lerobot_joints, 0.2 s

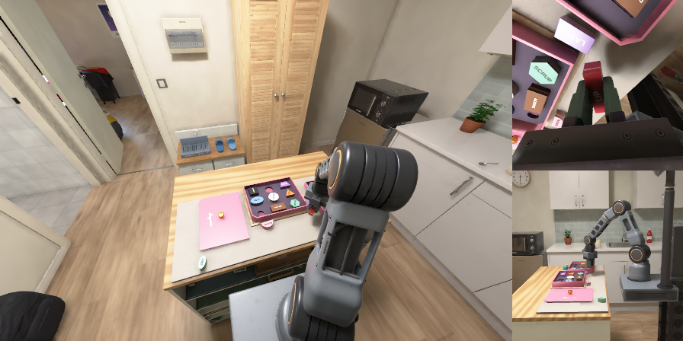R joints 31 18 119 1 43 16, 389 -199 987, 0 1 -100, -74 -68 0, 18. Torso joints 546. Base. Camera 22 146 1581, 73 -18 -66, -24 -97 0
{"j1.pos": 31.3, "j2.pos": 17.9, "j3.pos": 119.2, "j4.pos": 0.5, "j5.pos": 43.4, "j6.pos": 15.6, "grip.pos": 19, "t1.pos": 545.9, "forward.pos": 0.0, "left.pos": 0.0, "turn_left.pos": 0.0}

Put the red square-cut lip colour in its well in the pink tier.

{"j1.pos": 37.0, "j2.pos": 23.0, "j3.pos": 111.4, "j4.pos": -0.1, "j5.pos": 45.8, "j6.pos": 22.4, "grip.pos": 10, "t1.pos": 545.9, "forward.pos": 0.0, "left.pos": 0.0, "turn_left.pos": 0.0}
